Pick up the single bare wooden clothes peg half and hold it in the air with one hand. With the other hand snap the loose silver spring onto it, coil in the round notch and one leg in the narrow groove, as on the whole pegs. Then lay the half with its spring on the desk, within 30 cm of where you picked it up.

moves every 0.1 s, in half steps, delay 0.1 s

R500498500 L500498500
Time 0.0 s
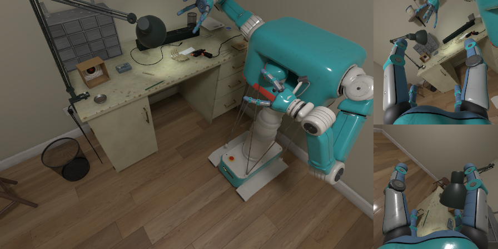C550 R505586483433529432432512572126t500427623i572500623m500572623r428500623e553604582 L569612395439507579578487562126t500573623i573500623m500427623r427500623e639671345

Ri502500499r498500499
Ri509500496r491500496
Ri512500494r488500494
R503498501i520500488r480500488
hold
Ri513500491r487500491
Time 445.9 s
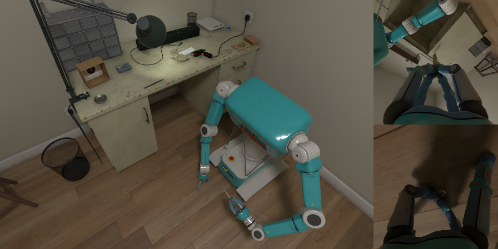C550 R536881425500600500589500455007t500491612i593500611m500512612r406500610e541769468 L570794356439491578488599502003t500508622i505500622m500491623r495500623e658752325

R499500503500498500500t500502497i498500502r503500503 Li470498474m499536466r531498473
Rt500504498i497500503m500493496r504500503 Li470498474m499536466r531498473
R501498502500500500500i496500503r505500504 Li470498474m499536466r531498473
Li470498474m499536466r531498473
Li470498474m499536466r531498473
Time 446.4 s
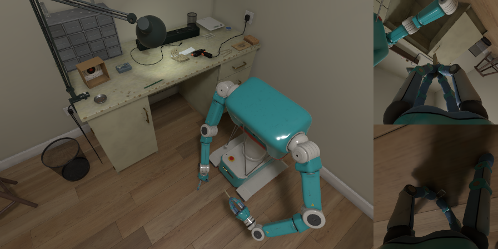C550 R536881425500600500590500456007t500491611i591500613m500511611r408500612e541769468 L570794356439491578488599502003t500508622i505500622m500491623r495500623e658752325

Ri496500503r505500504 Li470498474m499536466r531498473
Li470498474m499536466r531498473
R501498502 Li470498474m499536466r531498473
Lt499476482i470498474m499536466r531498473
Li470498474m499536466r531498473
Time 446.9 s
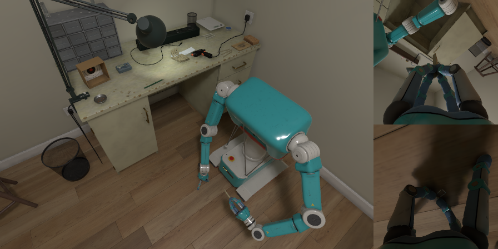C550 R536881425500600500590500456006t500491611i590500614m500511611r409500613e541769469 L570794356439491578488599502003t500508622i505500622m500491623r495500623e658752325

Lt499476482i470498474m499536466r531498473
Lt499476482i470498474m499536466r531498473
Lt499476482i470498474m499536466r531498473
R500496500r504500503 Lt499476482i470498474m499536466r531498473
R500492500i498500501 Lt499476482i470498474m499536466r531498473
R501488502r502500502 Lt499476482i470498474m499536466r531498473
R501484502t500505497m500493496r502500501 Lt499476482i470498474m499536466r531498473
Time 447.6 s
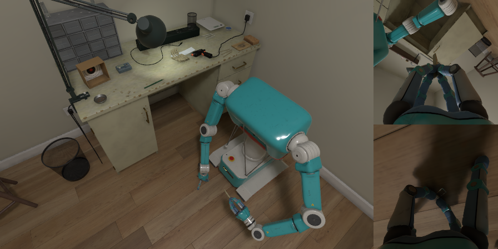C550 R536880425500600500590500456006t500491611i587500616m500510611r411500615e540769470 L570794356439491578488599502003t500508622i505500622m500491623r495500623e658752325

R501480502t500505496i501500499m500492495r502500501 Lt499476482i470498474m499536466r531498473
R501482502i501500499 Lt499476482i470498474m499536466r531498473
R500484500 Lt499476482i470498474m499536466r531498473
Rr498500499 Lt499476482i470498474m499536466r531498473
Lt499476482i470498474m499536466r531498473
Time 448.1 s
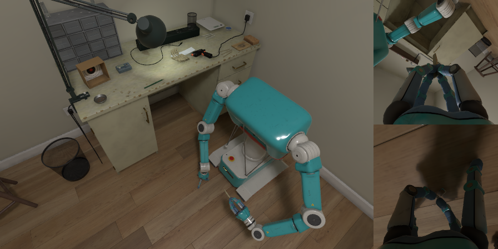C550 R536876425500600500590500456006t500491611i581500620m500510611r418500619e536770475 L570794356439491578488599502003t500508622i505500622m500491623r495500623e658752325

Lt499476482i470498474m499536466r531498473
Lt499476482i470498474m499536466r531498473
Lt499476482i470498474m499536466r531498473
Lt499476482i470498474m499536466r531498473
Lt499476482i470498474m499536466r531498473
R501494497497508499500 L500500504t499476482i470498474m499536466r531498473
R502488495494520496500 L496502508t499476482i470498474m499536466r531498473
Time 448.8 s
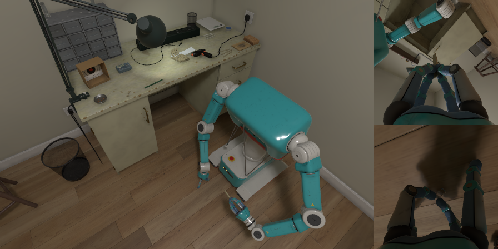C550 R536876425500600500590500456006t500491611i581500620m500510611r415500618e536770475 L570794356439491578488599502003t500508622i505500622m500491623r495500623e658752325

R504484494490532495500 L493504511t499476482i471498474m499536466r531498473
R504482492486542492500 L492506514500498500500t499476482i471498474m499536466r531498473
R503480490485546488500 L494508517t499476482i471498474m499536466r531498473
R503480490487544488500 L494508517501498502500t499476482i471498474m499536465r531498473
R502478493487544488500 L492508518t499476482i471498474m499536465r531498473
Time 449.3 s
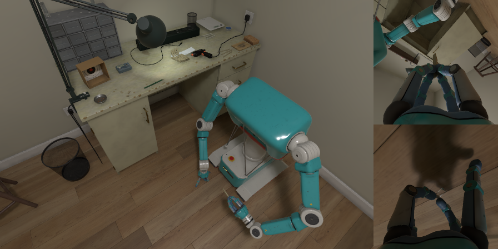C550 R537872422506599488568487428006t500491611i581500620m500510611r415500618e534771485 L568796360438491578488599502003t500508622i505500622m500491623r495500623e656755327

R502478493486544486500 L490510519t499476482i471498474m499536465r531498473
R500478494487544483500 L491510521500498500500t499476482i471498474m499536466r531498473
R500476494487544481500 L491512521t499476482i471498474m499536466r531498473
R499476496486542480500 L491512521t499476482i471498474m499536465r531498473
R499476496485542478500 L489512521501498502500t499476482i471498474m499536465r531498473
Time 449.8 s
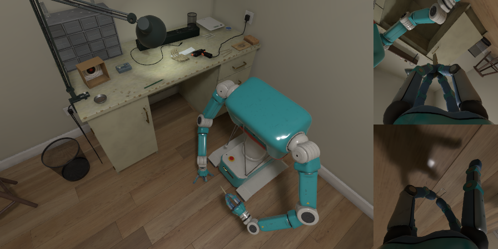C550 R537867420512596473533471410006t500491611i581500620m500510611r415500618e536772493 L565799365437490577488599503003t500508622i505500622m500491623r495500623e655758330

R499474496487540477500 L489510523t499476482i471498474m499536465r531498473
R495474498488540474500 L489512521502498499500t499476482i471498474m499536465r531498473
R495472498488538473500 L487512522t499476482i471498474m499536465r531498473
R496472500488536473500 L489514523500498500500t499476482i471498474m499536465r531498473
R494470500487536471500 L490514525501496502500t499476482i471498474m499536465r531498473
